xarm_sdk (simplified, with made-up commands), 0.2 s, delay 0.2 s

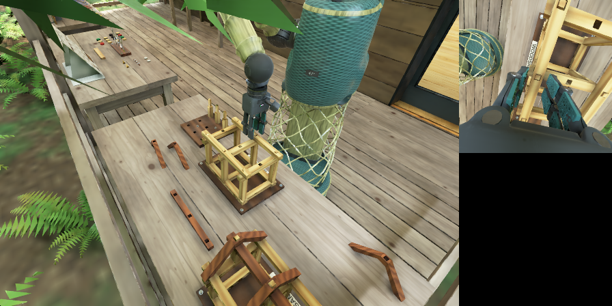R 690 -64 195, 1 0 -100, 91 -41 1, 38. Base. Camera 1336 211 743, -62 -37 -69, -50 86 0
arm.set_servo_cartesian([690.4, -64.3, 195.4, 179.7, -0.3, 65.6])
arm.set_gripper_position(287)
base.move(0.0, 0.0, 0.0)

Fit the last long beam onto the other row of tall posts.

arm.set_servo_cartesian([665.9, -118.7, 207.7, 180.0, -0.1, 65.6])
arm.set_gripper_position(0)
base.move(0.1, 0.0, 0.0)
